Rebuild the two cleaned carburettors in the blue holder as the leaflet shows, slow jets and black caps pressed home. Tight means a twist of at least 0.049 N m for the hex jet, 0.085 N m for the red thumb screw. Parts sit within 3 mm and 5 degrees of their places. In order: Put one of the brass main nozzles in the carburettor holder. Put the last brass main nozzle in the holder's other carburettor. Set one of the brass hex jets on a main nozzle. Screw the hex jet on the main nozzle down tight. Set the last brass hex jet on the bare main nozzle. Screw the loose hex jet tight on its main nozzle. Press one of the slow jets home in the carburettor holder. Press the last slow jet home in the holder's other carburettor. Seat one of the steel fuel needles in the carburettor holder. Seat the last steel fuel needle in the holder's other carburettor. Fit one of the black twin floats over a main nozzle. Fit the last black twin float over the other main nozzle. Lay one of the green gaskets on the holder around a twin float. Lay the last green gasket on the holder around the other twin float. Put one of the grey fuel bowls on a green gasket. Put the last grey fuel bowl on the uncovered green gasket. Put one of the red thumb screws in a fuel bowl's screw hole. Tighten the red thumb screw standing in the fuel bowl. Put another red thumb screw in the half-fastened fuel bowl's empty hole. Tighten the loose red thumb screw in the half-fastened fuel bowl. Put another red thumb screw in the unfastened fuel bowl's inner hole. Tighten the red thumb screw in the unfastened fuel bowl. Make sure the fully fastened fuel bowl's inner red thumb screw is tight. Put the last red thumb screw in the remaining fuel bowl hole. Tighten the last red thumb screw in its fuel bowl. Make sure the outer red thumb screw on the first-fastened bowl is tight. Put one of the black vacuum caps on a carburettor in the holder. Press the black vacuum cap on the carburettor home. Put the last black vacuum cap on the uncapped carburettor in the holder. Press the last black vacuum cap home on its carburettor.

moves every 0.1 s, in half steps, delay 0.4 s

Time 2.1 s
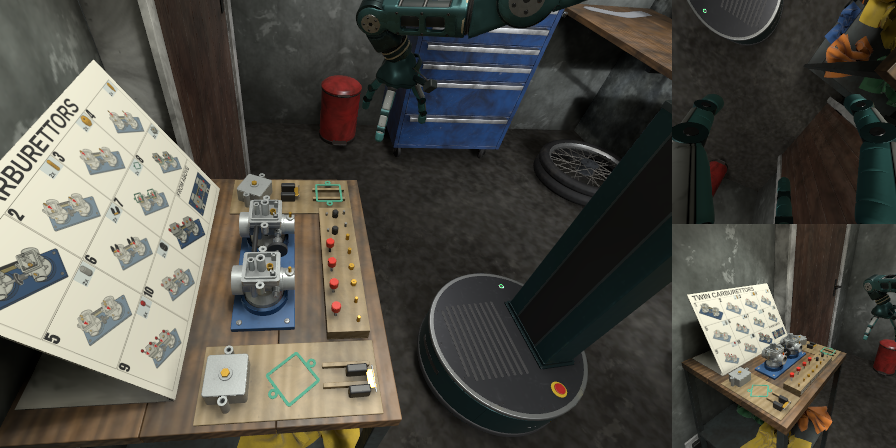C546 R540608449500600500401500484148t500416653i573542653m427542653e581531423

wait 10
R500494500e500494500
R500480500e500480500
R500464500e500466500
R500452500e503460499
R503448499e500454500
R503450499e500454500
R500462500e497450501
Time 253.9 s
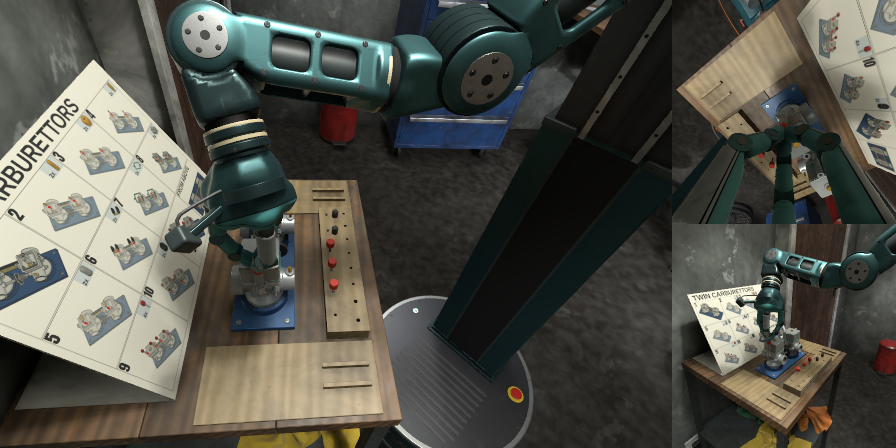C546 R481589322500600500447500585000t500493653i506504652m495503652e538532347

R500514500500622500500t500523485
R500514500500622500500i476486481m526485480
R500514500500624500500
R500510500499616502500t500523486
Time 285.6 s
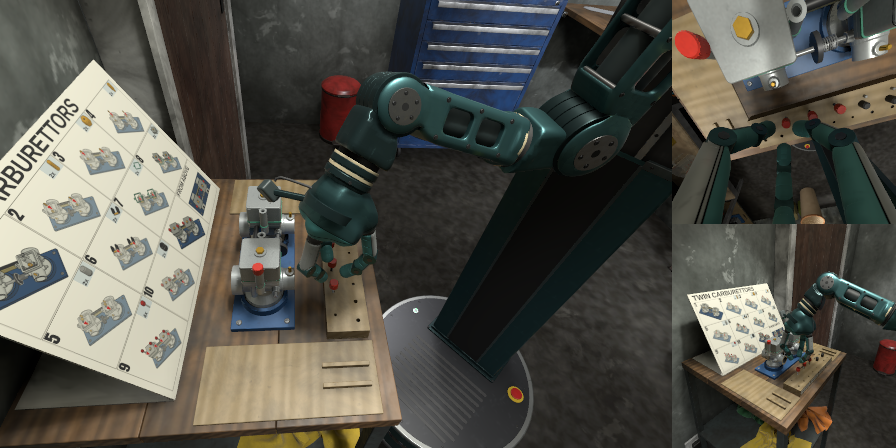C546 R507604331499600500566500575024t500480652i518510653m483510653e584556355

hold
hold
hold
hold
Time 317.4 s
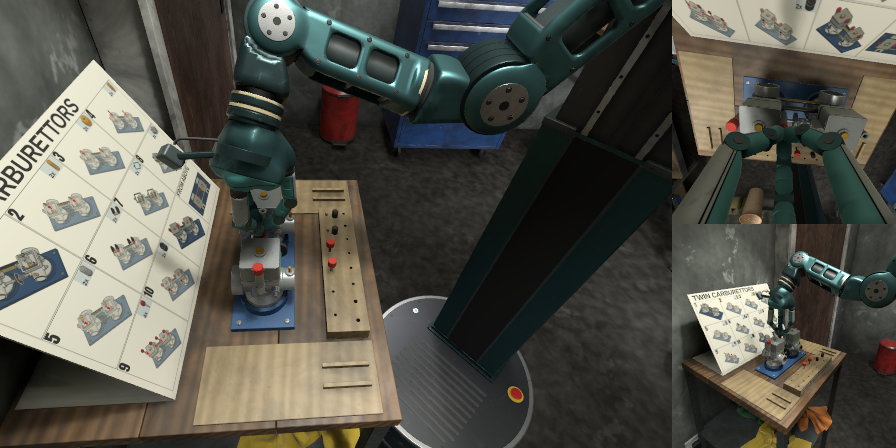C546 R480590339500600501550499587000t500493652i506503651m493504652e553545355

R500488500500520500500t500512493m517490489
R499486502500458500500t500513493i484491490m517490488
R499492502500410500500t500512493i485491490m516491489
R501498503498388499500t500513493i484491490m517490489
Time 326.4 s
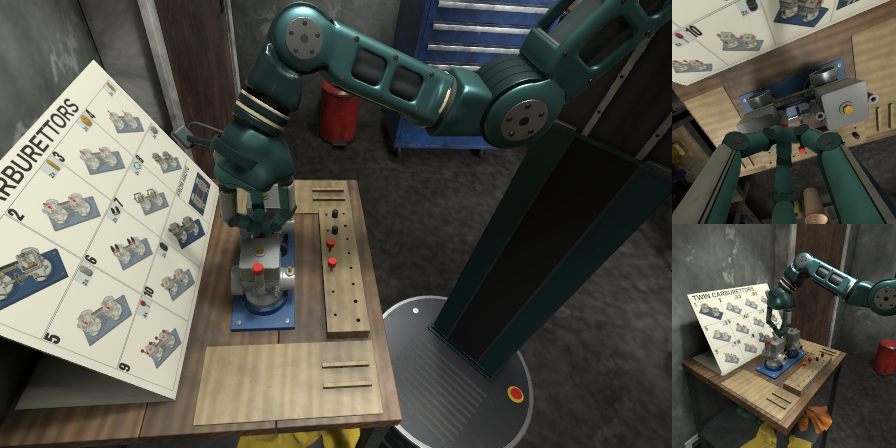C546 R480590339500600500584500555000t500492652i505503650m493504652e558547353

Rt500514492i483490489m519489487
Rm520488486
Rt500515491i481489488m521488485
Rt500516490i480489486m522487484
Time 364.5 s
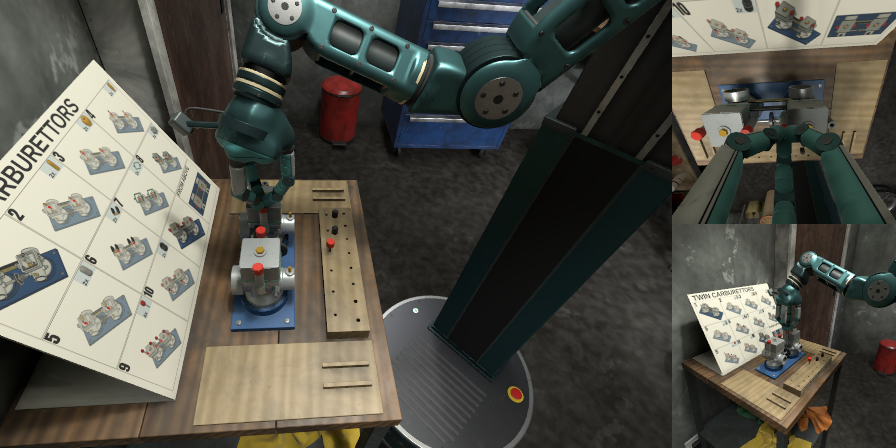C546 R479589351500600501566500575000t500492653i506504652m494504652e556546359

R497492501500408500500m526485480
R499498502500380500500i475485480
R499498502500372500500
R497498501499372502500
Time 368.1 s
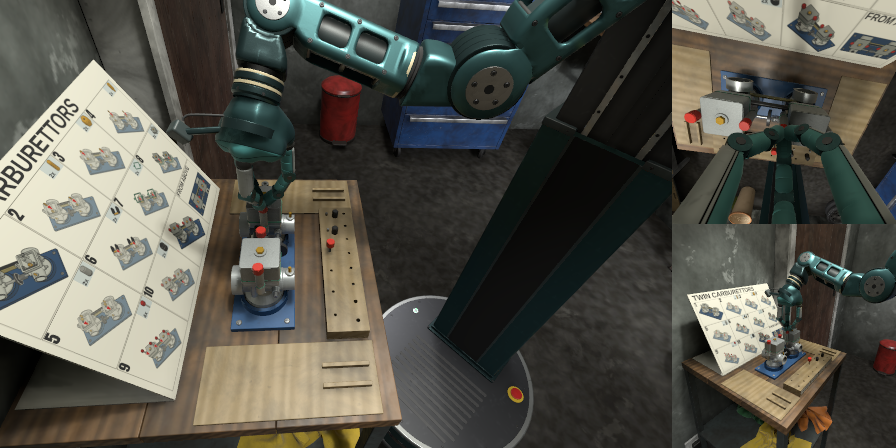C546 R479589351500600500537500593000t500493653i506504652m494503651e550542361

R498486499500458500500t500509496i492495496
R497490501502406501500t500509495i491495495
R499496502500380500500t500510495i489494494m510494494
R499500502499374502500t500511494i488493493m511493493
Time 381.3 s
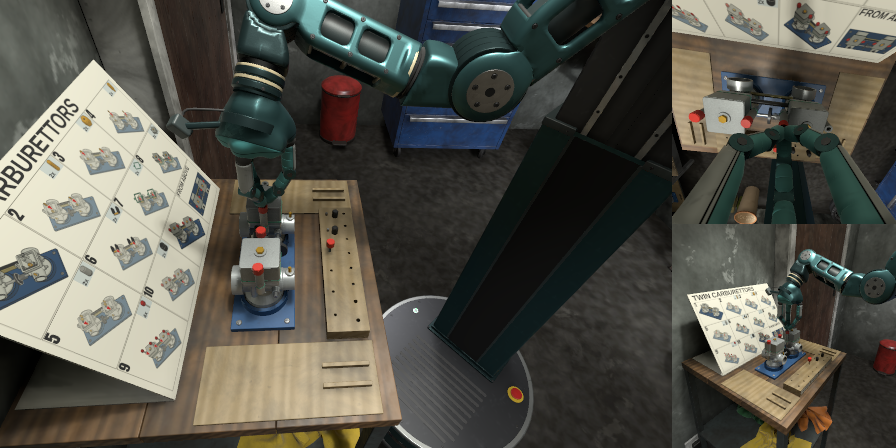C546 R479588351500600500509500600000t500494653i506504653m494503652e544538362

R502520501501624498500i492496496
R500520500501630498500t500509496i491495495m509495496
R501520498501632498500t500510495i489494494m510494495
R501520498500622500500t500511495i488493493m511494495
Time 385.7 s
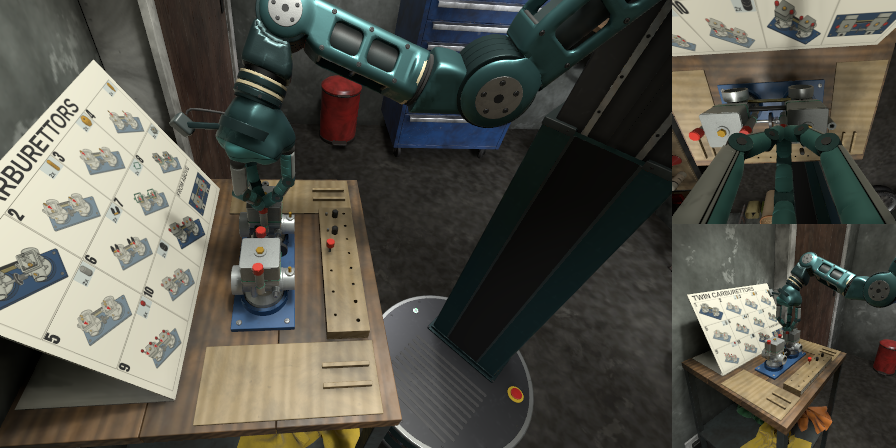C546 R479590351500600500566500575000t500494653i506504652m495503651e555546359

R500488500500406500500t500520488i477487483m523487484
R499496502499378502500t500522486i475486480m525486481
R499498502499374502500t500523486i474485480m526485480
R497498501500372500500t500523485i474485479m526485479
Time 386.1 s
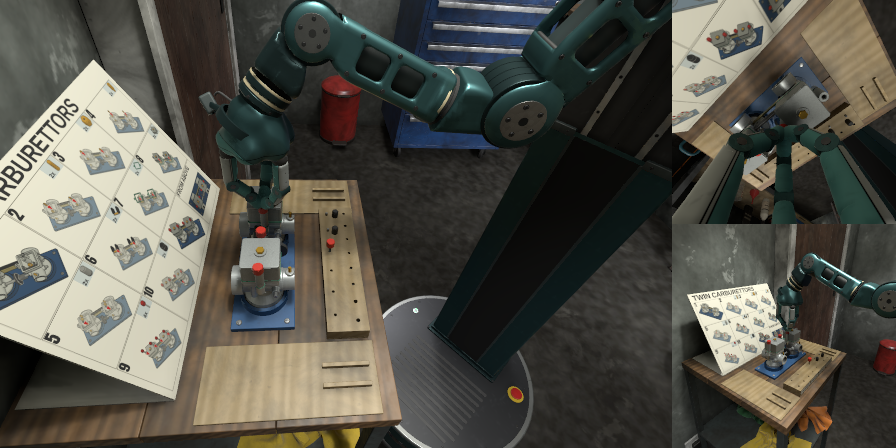C546 R479589351501600500591499542000t500494653i506503652m495503652e558547358

R496502499500380500500
R496516499498422499500
R500530500498478499500t500520487i477487482m523487482
R502526501500544500500t500514492i484491489m515491490
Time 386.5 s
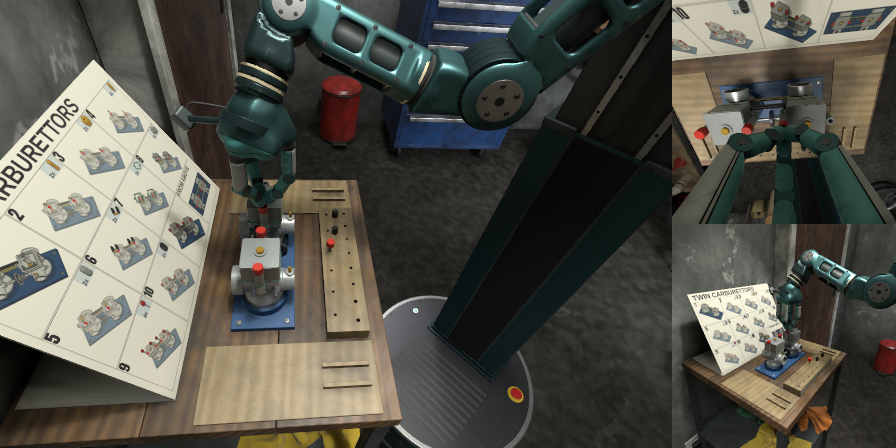C546 R479588351500600500531500595000t500494653i506503652m495503652e547541362

R502520501502596501500t500509496i491495495m509495496
R502520501501624498500t500508497i493496496m507496497
R500520500499630497500t500508496i492495495
R501520498499630497500t500510495i490494494m509495495
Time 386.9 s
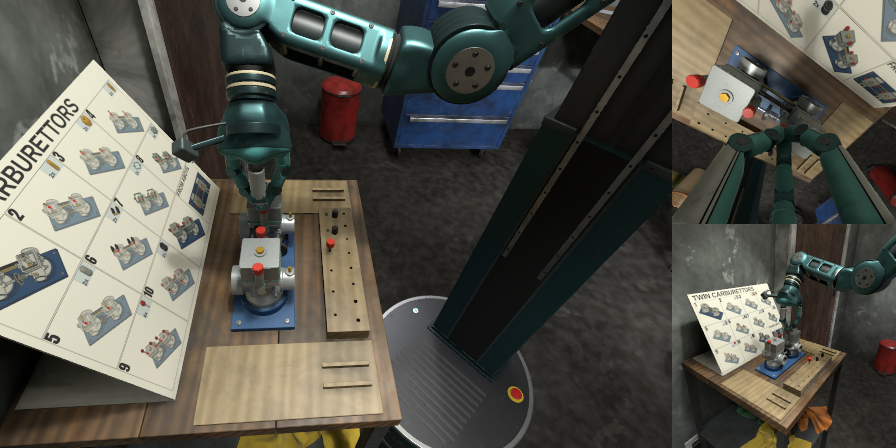C546 R478590351500600500487500599000t500494653i506503652m495503651e542536362

R501520498500624500500i488493493m510494494
R499520497501582503500t500511495m511493494
R498520499502536501500t500512494i486492492m513493493
R498518499t500514493i485492491m514492492
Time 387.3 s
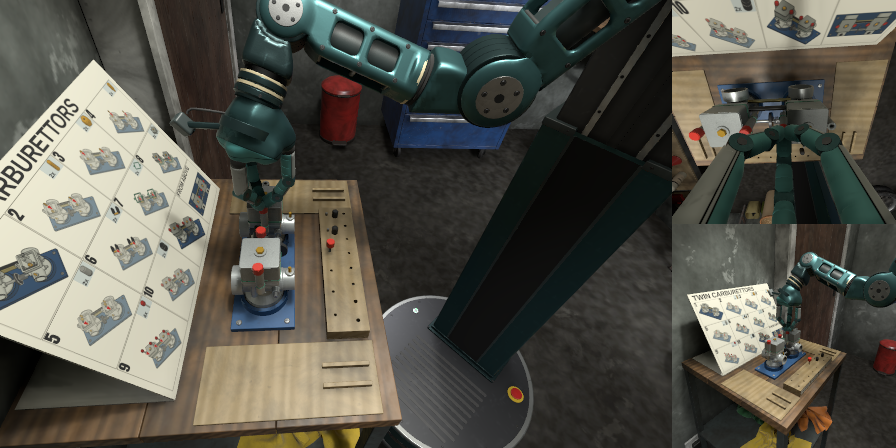C546 R479590351500600500566500576000t500493653i507504653m495503652e555546359

Ri484491490
Rt500515492i483490489m516491491
Rt500516492i482490488m516490490
R498508499t500512493i486492490m513493492
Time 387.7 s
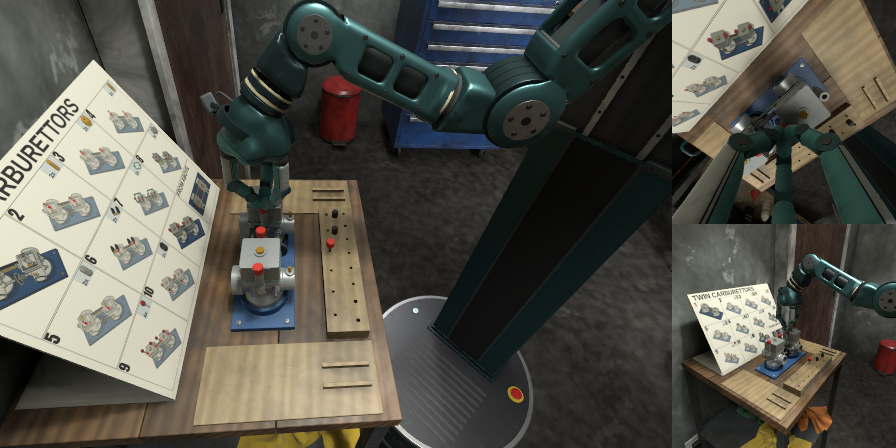C546 R479590351499600500593501538000t500493653i507504653m495503651e559548357

R498494499500500500500t500501497i496498496m502499497
R500490500500466500500t500491499i506504499m492504500
R500492500500418500500t500489500i509505500m491505501
R501498503500384500500m492505502
R499502502500374500500t500496500m495503501
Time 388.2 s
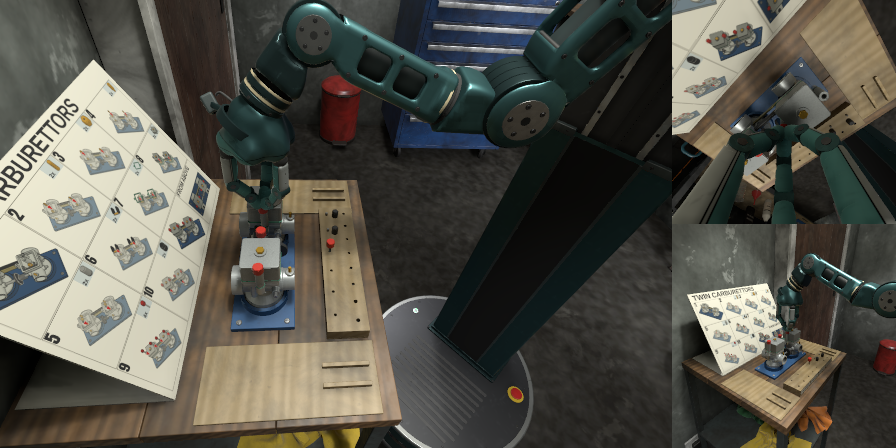C546 R479590351500600500593500538000t500493653i507504653m494503652e559548357

R497504501499372502500
R496506499498374499500
R496512499498408499500
R498516499498456499500
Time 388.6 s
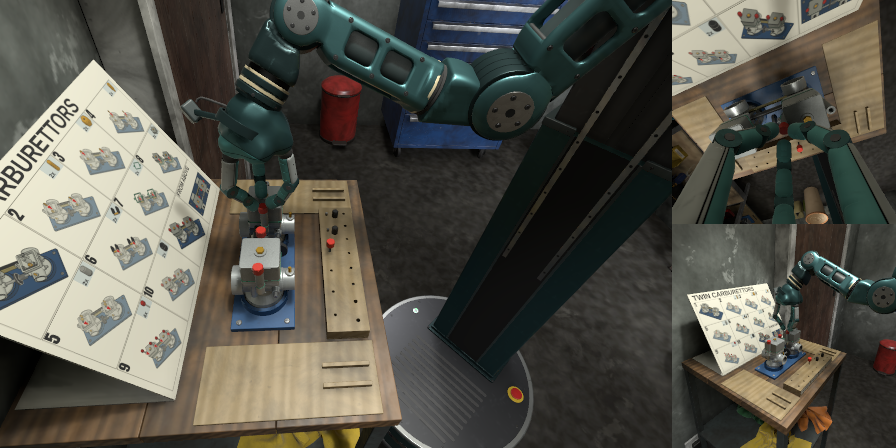C546 R479589351500600501556499583017t500482653i514508652m486508652e552544361

R502514501
hold
hold
R500502500
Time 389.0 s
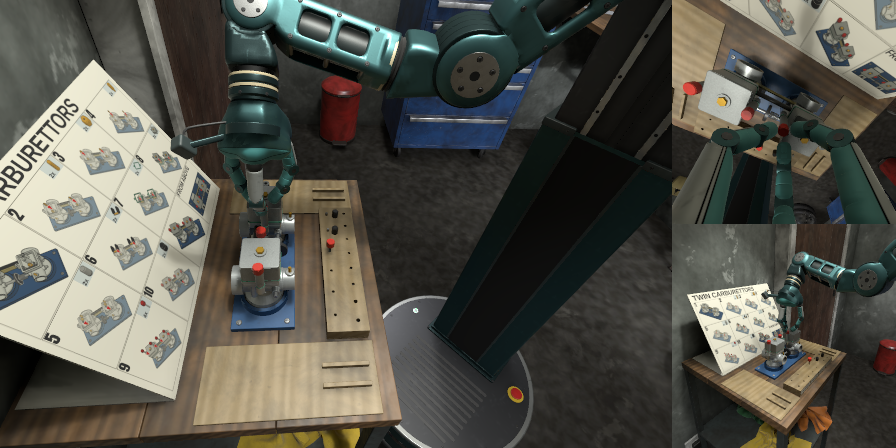C546 R478591351500600500486500599019t500482652i516509652m485509652e542536362

hold
hold
Rt500504500i497498500m503498500
Rt500505500i496498500m504498500
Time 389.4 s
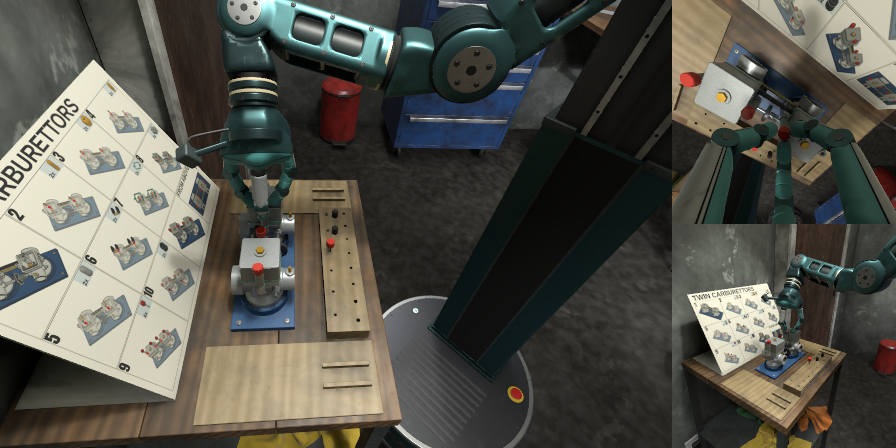C546 R479592351500600499485501599019t500482652i516509652m484509652e542536362

Rt500505500i496498500m504498500
Ri496497500m504497500
Rt500499500i495497500m504497500
Rt500507497i492496496m508496496
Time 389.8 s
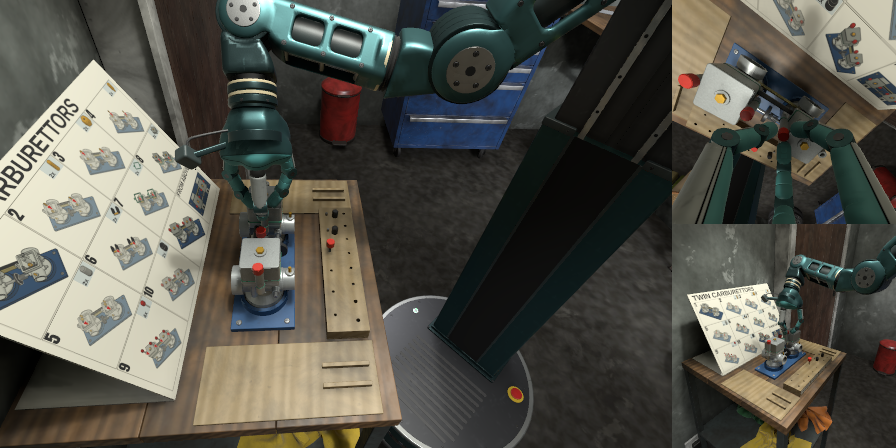C546 R479592351500600500485500599016t500484652i514508652m486508652e542536362

Rt500517491i481489487m519489487
Rt500525485i472484477m528484477
R500500500500514500500t500525484i471483476m529483476
R500500500502560501500
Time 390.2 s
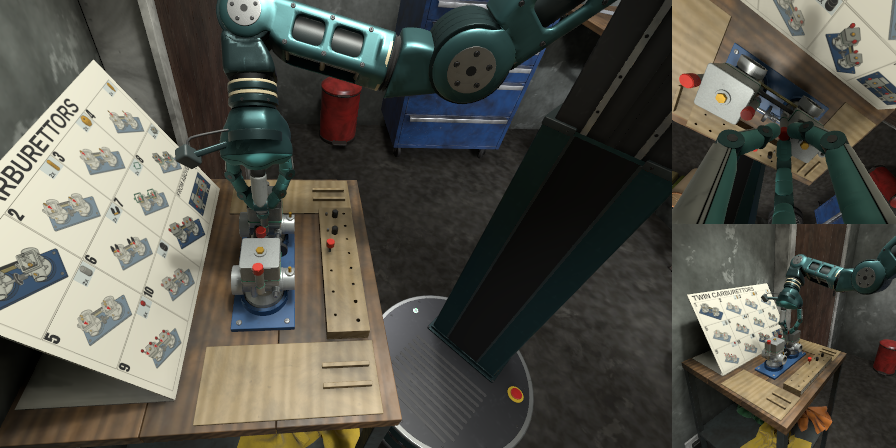C546 R479592351500600500485500599010t500486653i511506653m489507653e542536362

R500498500502602501500
R500498500500624500500t500524485
R500498500499628502500
R500500500499628502500
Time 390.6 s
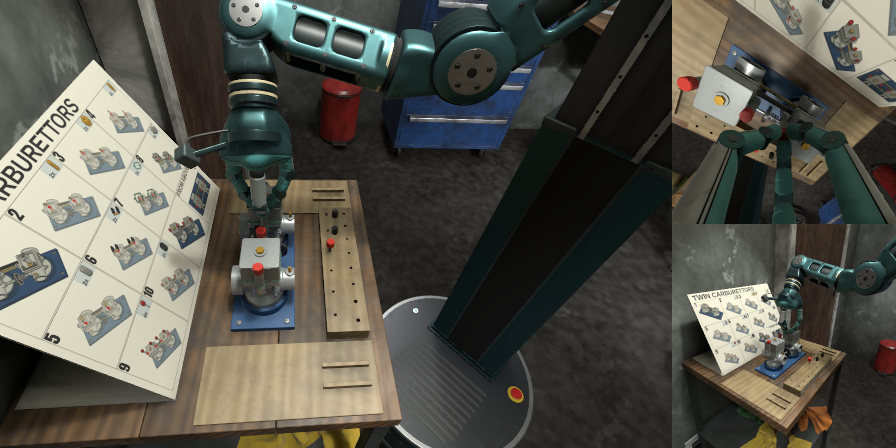C546 R479592351500600500501500600007t500488652i510506652m490506652e544539362

R500498500499614502500
R500498500499568502500
hold
R498498499500504500500
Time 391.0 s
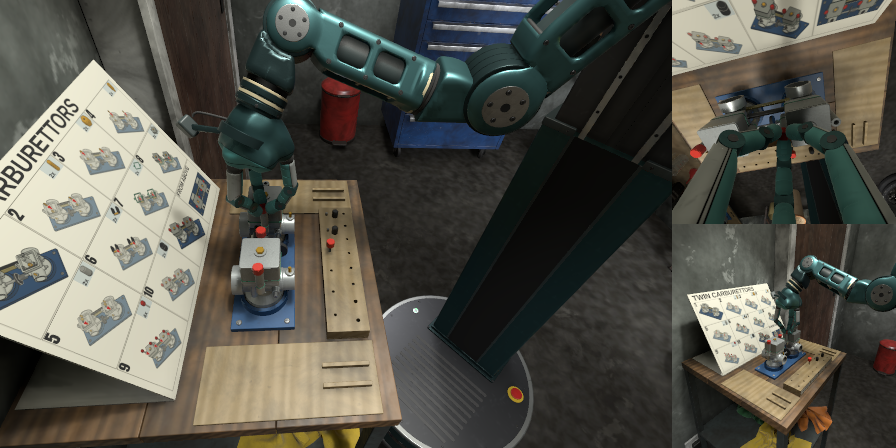C546 R479592351500600500570500571007t500488652i510506652m490506652e554545360

hold
hold
hold
Rt500519489i477486482m524486482
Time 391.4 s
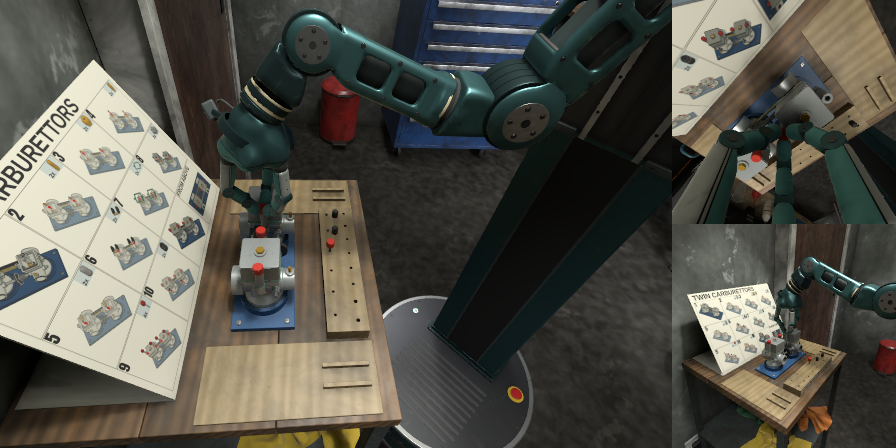C546 R479592351500600500593500538007t500488652i510506652m490506652e560548357

Rt500508496i490494494m510494494
Rt500499500i501500500m499500500
Rt500499500
Rt500498500i501501500m499501500
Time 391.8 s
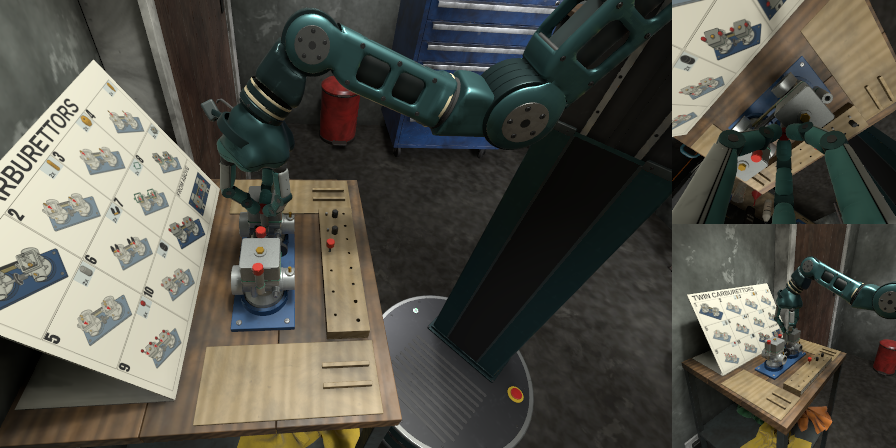C546 R479592351500600500593500537007t500488652i510506652m490506652e560548357

R500500500t500498499i501501499m499501499
Rt500497499i502501499m498501499
Rt500498500
R502502501500494500500
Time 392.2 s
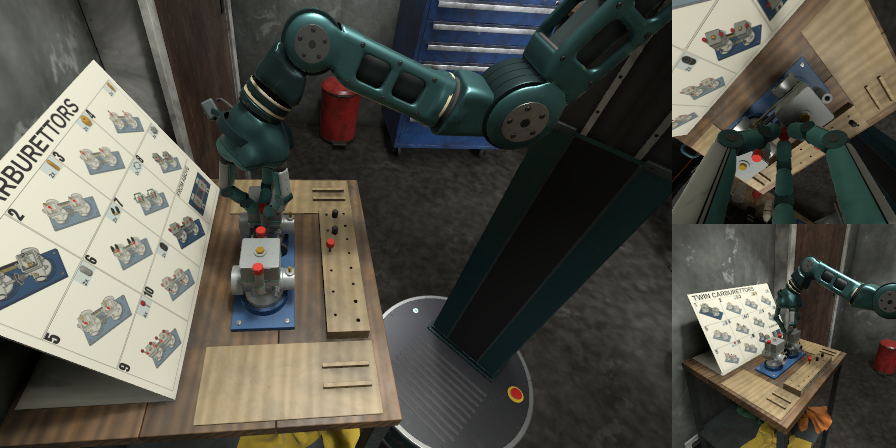C546 R479592351499600500593501537012t500486652i512507653m487507653e560548357

R502502501501456498500i501501500
R502502501501410498500i501501501
R499500502500380500500t500499501
R497500501500372500500
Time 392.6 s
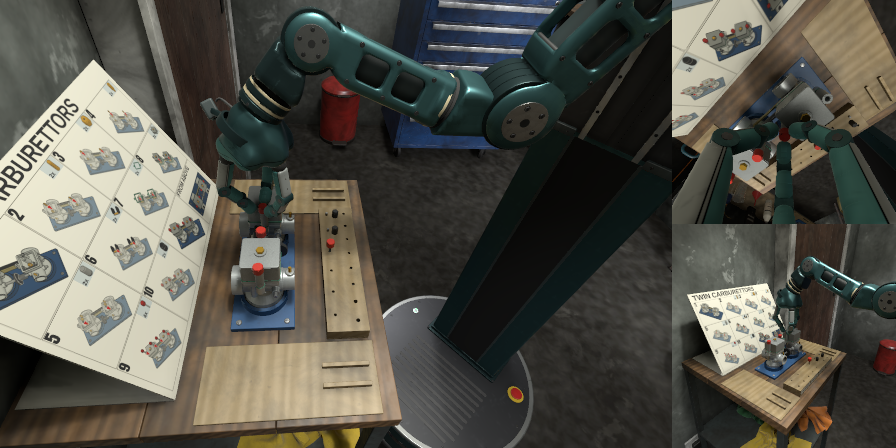C546 R478592351499600500592501538016t500483652i514508652m486508652e560548357

R497500501498372499500
R498500499498378499500
R499498497497418501500
R499498497498464499500i501501500
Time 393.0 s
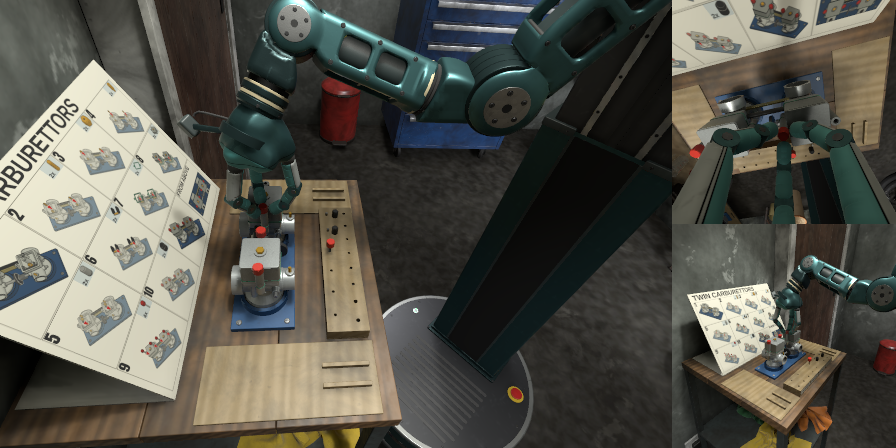C546 R479592351500600501543499590018t500482653i515509652m485508652e552544361

hold
hold
Rm499500501
hold
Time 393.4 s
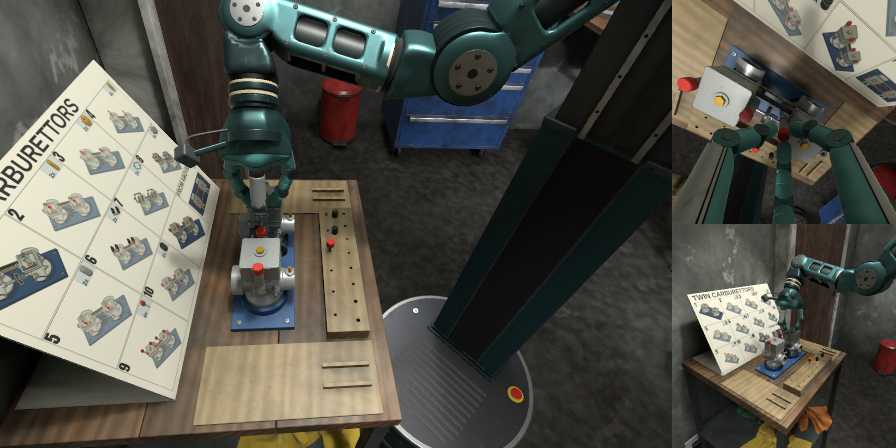C546 R479592351500600499485501599018t500482653i515509653m485508652e542536362

Rt500506499i496498500m504498500
Rt500506500m505497500
Rt500505500i496498500m505497500
Rt500499500i496497500m501500500
Rt500499499i496497500
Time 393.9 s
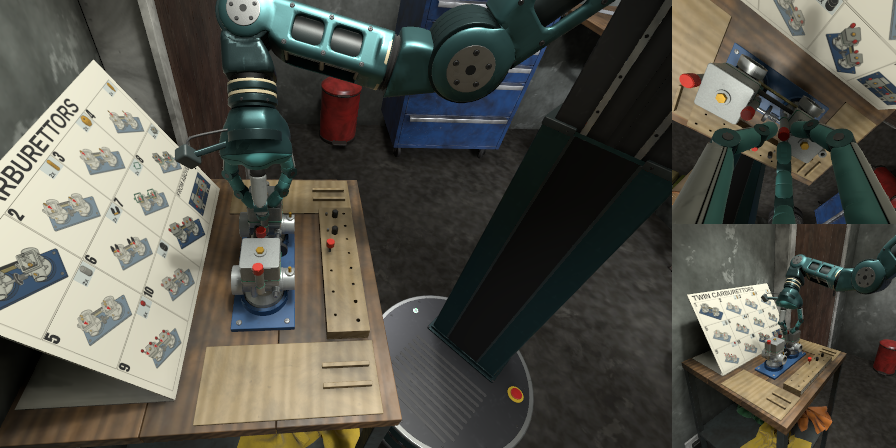C546 R479592351500600499485501599019t500482653i516509652m485509653e541536362

Rt500506497i495497497m507496496
Rt500516493i484491489m519489489
Rt500521489i478487483m525486483
R502500501502522501500t500519490i479488485
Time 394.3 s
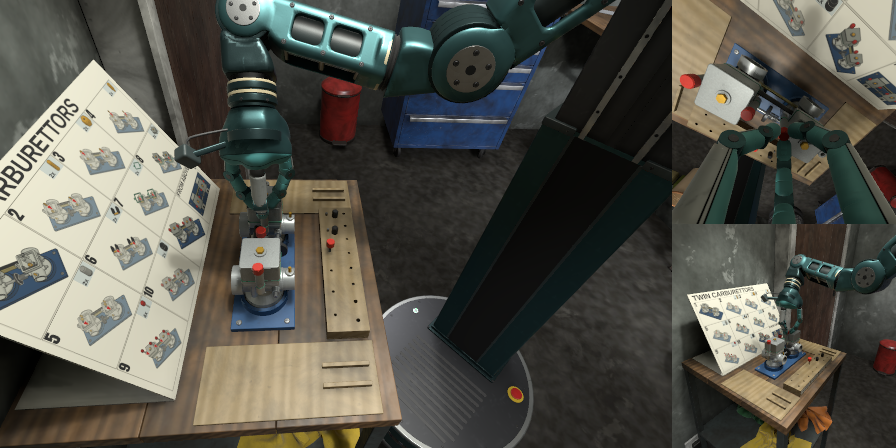C546 R479592351500600499485501599012t500485653i512507653m487507653e541536362

R502500501502568501500
R502500501500608500500
R502500501500626500500t500521488i477487483m526485481
R502500501500628500500t500523486i474485480m528484478
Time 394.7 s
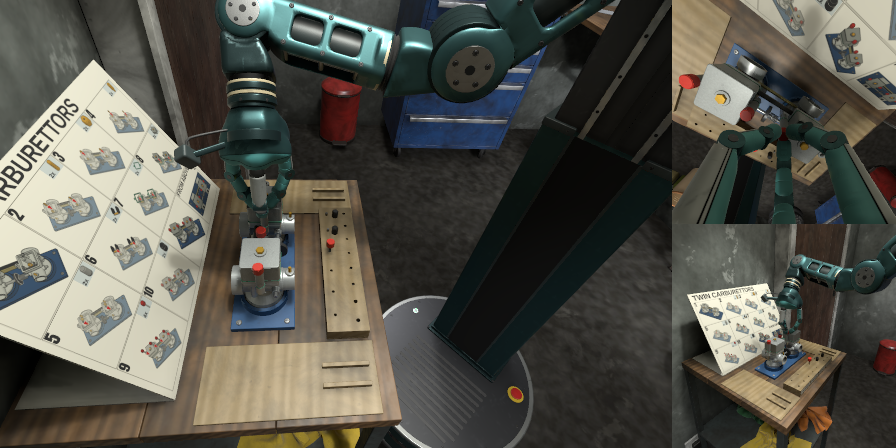C546 R479592351500600500486501599008t500488652i510506652m489506652e542537362

R502502501500628500500t500526484i472484477m531483475
R501502498499606502500i474485479
R499508497501560503500t500518489i478488483m525485481
Ri477487482m526485480
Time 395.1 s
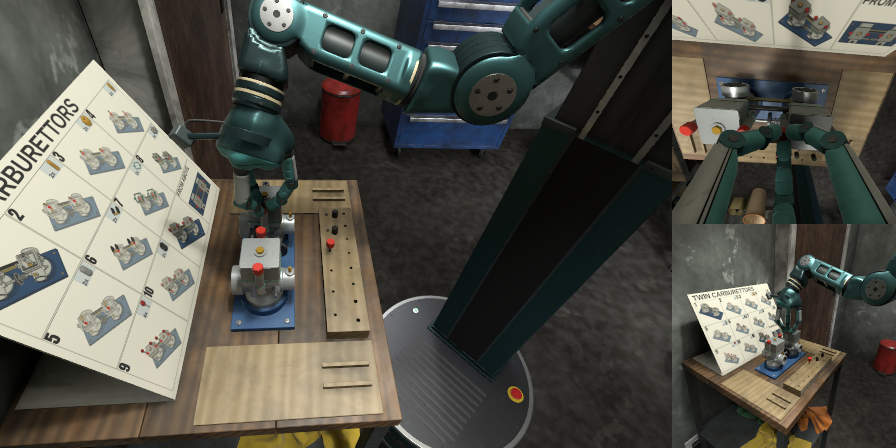C546 R479592351501600500556500583007t500488652i510506651m489506652e555545360

Rt500519488i477486481m527485479
Rt500520487i476486480m527484478
hold
hold
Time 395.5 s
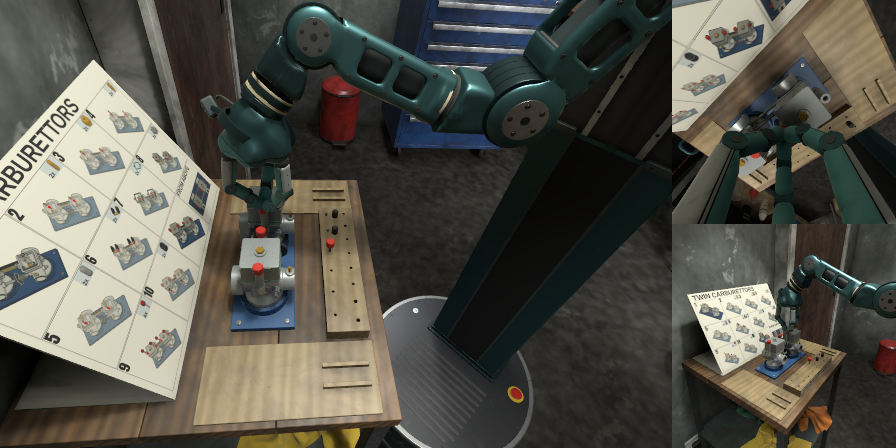C546 R479591351499600500592501538000t500492650i507504650m492505651e560548357

hold
hold
hold
hold
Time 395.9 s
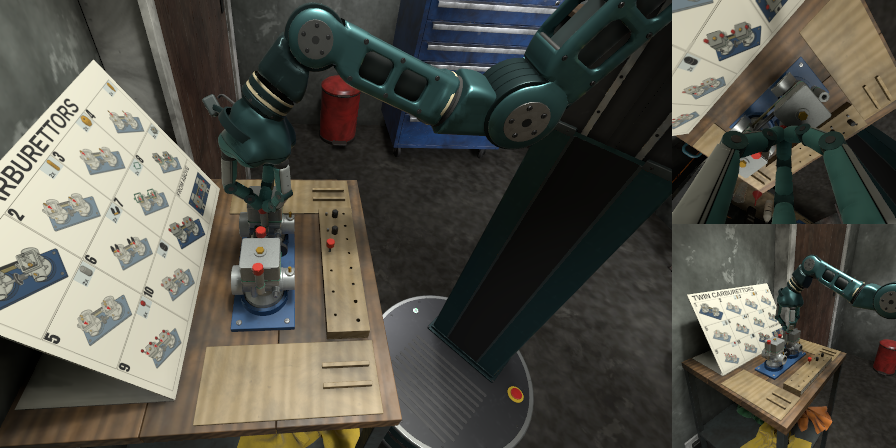C546 R479591351499600500593501537000t500493650i507504650m492505651e560548357

hold
hold
hold
hold
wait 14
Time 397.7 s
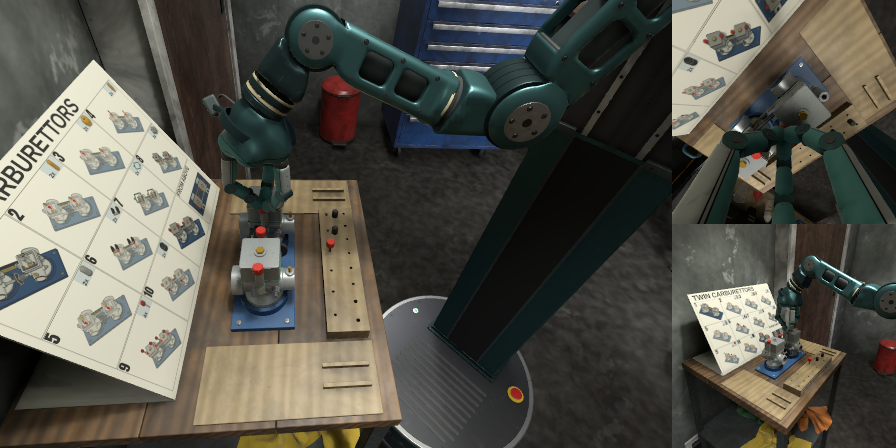C546 R479591351499600500593501537000t500493650i507504650m492505651e560548357

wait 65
R496502499t500519488
R496494499501492498500t500511493i485491489m518490487
R497492497501456498500t500498499i500500498m502499497
R497494497501414498500t500490502i508505502m493504501
R496494499500390500500i509505503m491505502
R497498501500384500500
R497500501498386499500m496502502
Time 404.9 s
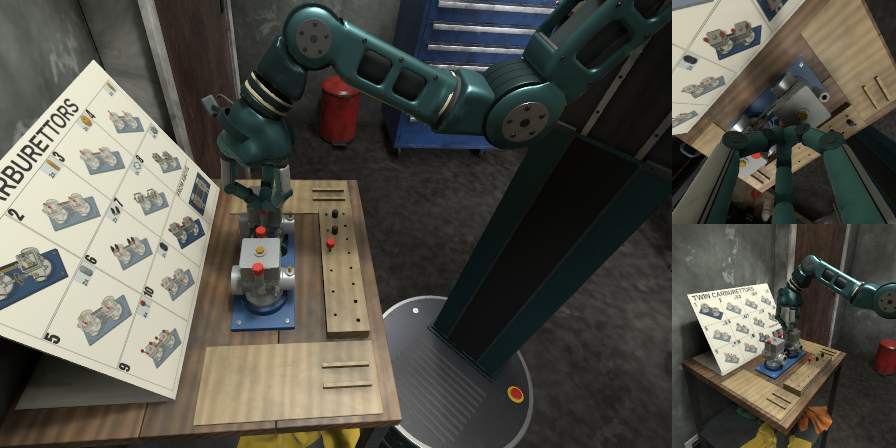C546 R479591351500600500589500546000t500492650i507504650m492504651e559548358

R498502499498386499500
R498502499498386499500
R501500498500394500500m501500500
R501498498500432500500
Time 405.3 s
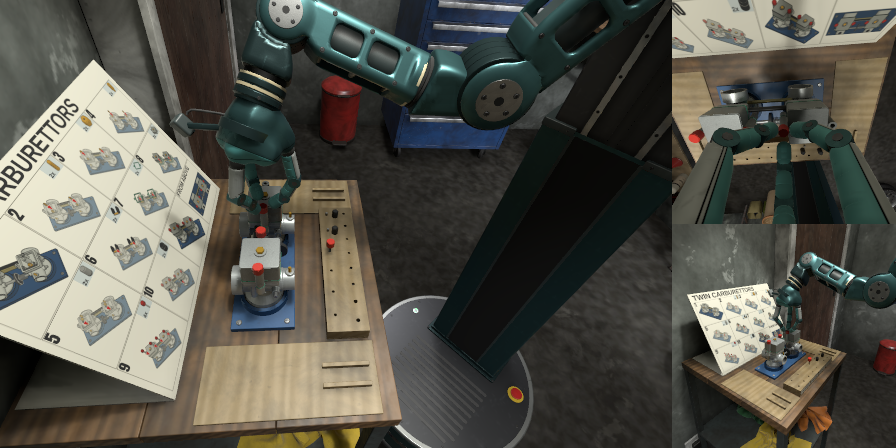C546 R479590351500600501540499592018t500483652i515509652m485509652e552544360

R501500498498472499500
R500500500
hold
hold
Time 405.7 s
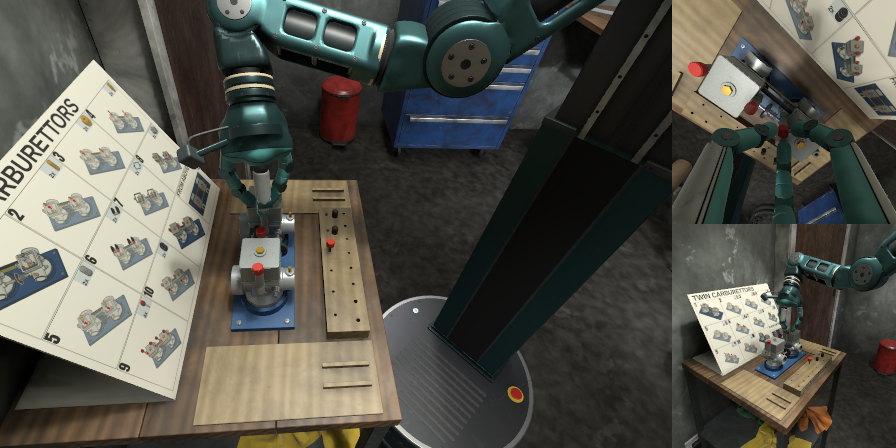C546 R478590351500600500463500593019t500483652i516509653m484509653e538533362

hold
hold
R500506500
R500512500
R500512500
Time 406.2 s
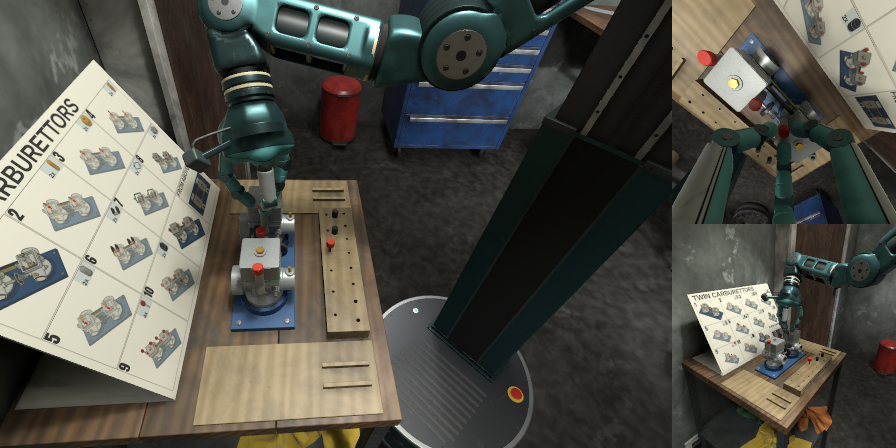C546 R478590351500600499461501592019t500483652i516509653m484509653e537532362

R500508500
hold
hold
Rt500505500i495497500m505497500
hold
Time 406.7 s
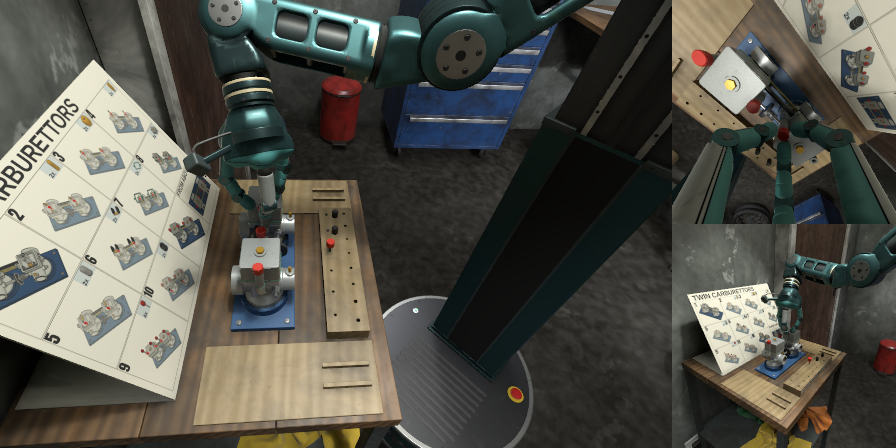C546 R478592351500600499461501592019t500483652i516509653m485509653e537532362

Rt500505500i495497500m505497500
R501504498t500499500i495497500m501500500
Ri497498499
Rt500511495i488493493m513492493
R501504498500500500500t500520489i477487483m524486483
